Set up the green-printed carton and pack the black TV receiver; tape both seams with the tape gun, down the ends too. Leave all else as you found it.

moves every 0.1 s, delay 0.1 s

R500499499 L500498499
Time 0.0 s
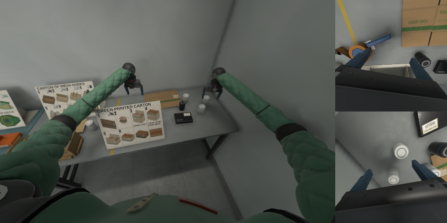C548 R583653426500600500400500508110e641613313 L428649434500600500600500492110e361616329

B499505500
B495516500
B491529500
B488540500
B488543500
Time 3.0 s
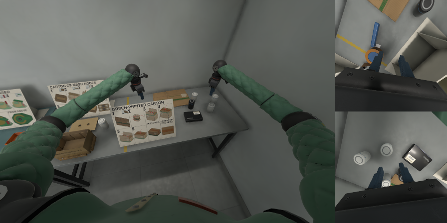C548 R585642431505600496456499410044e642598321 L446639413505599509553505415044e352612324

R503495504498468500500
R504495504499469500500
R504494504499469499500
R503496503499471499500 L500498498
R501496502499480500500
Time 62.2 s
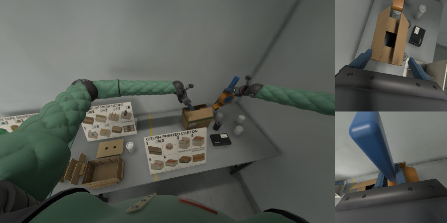C548 R612640431469554578595518526022e679563281 L540658406553584513525499403100e393589359

R496519497e493515512 L497521499
R496502498e494504512 L498504499
Re495499511
Re495497512
R499498498e495497512
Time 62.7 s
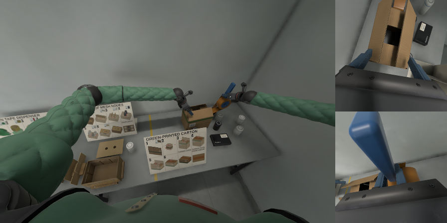C548 R611647431469554578595518525022e678567281 L540666406553584514526500403100e394592359

Re495499511
R498499498500501499500e495499511
R498498498
R498497498501500499500
hold
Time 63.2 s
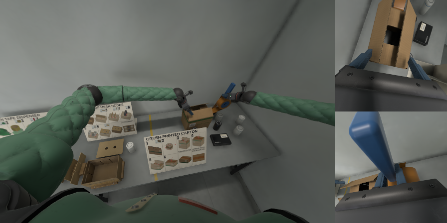C548 R611647431470554578595518525022e678567281 L540666407553584514526500403100e394591359

hold
hold
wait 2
R497498498 L497498498
R496498498 L496498498
R496498498
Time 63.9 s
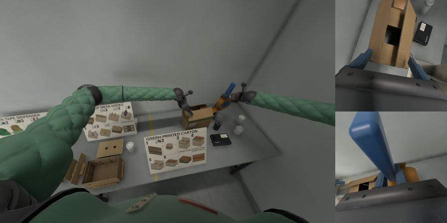C548 R611647431470554579595517525022e678567281 L540666406552584514526500403100e393591359

hold
hold
R500498500 L504507501500500500478
R501498501 L509516502
R498498500 L508520501
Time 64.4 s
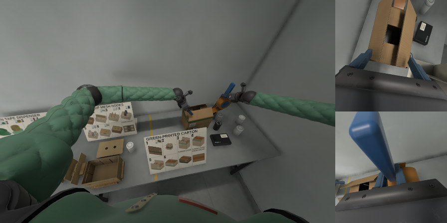C548 R611647431470554579595517525022e678567282 L541668407552584514526500403097e396594359

R493498498 L503517500
R490497496 L499515499
R490497496 L498514498
R491498497 L498513498
R492499497 L498512499
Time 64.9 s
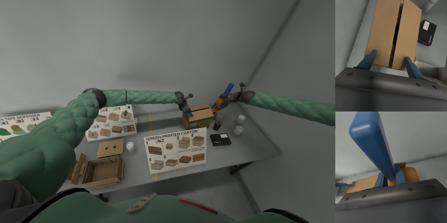C548 R608647431470554579595517525022e678569283 L543675408553584514526500403078e398598358

R492499497 L498511499e510505501
R491498497 L498510499
R490497497 L498508499
R491497496
R492498497500499501500
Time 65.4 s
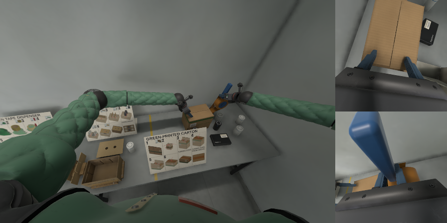C548 R605648431471554579596516525022e677571283 L543678408553584514526500403077e398598359

hold
R495498498
hold
hold
R493497497
R491496496
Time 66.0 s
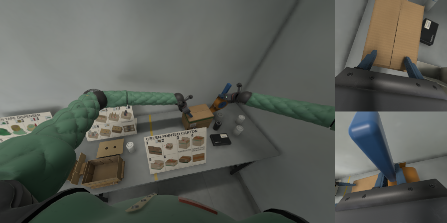C548 R604648430471554579596515525022e677571283 L543678408553584514526500403077e398598359

R491491497
R492485497
R494481497
R494480497
R495480498
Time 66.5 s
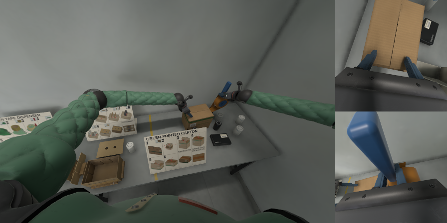C548 R603642430471554579596514525022e678568282 L542678408553584514526500403077e398598359

R493480497499499502500
R483483495501499496500 L500506498500499500500
R472487492504500488500
R465490490505500484500
R463492489505499483500
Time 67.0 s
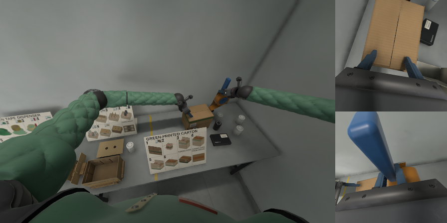C548 R597635429480554582597499525022e677568285 L543678408553584514526500403077e398598359

R463495490504499483500
R464498490504499482500
R464500490504499481500 L499506498500500501500
R464502489505500481500
R463505489505500481500
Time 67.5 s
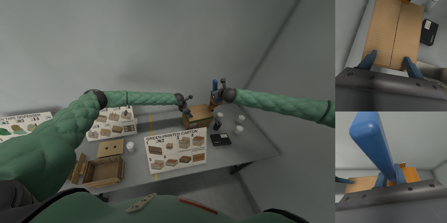C548 R581633424498551586590463524022e671571296 L543678408553583515526500403077e398598359

R464506490505500482500
R469505492502499489500
R474502492501499495500
R477501492 L499505498
R478502493500500500500
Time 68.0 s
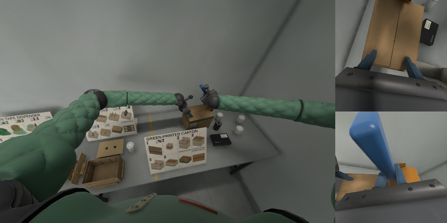C548 R566636420509543590578441520022e663575306 L543678408553583514526500403077e399598358

R479503494499500499500
R478503494499500499500
R478503493500500499500
R480503493
R486502495
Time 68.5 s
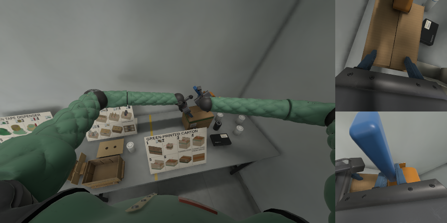C548 R556637417512542590575437519022e657578313 L543678408553583514526500403077e399598359

hold
hold
hold
L498497501501504501500
L496489505501510503500
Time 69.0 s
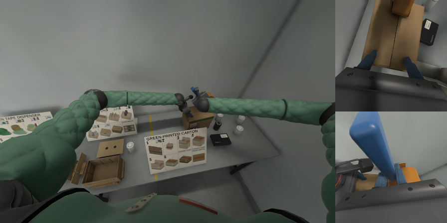C548 R554637417511542590575437519022e657579314 L543677408553584514524501403078e399598359

L494486513502520505500
L493487518503528506500
L492493519504531506500
L492495518504530505500
L492496515503528505500e528498507
